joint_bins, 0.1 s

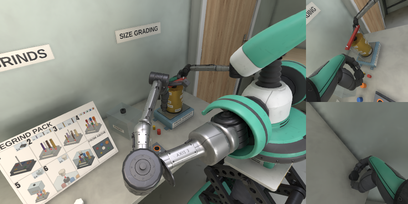R joints 87 30 -90 51 83 -43 5, 719 -204 32, 0 1 -100, 95 31 0, 32, tips 15 23 124, 24 71 125, 6 71 125, -10 40 66, -22 39 59. L joints 78 83 -49 136 96 -69 10, 387 187 243, 1 1 -100, -72 70 -1, 28, tips 15 -26 124, 24 -68 125, 6 -70 125, -10 -43 56, -22 -42 51. Torso joints 227. Base. Camera -101 621 712, 66 -50 -56, -63 -78 -5

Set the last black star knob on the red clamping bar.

128 128 128 128 128 128 128 46 128 135 126 128 123 127 128 124 127 128 128 126 129 128 127 128 128 128 128 128 128 128 35 128 128 128 128 128 128 128 128 128 128 128 128 128 128 128 128 128 128 128
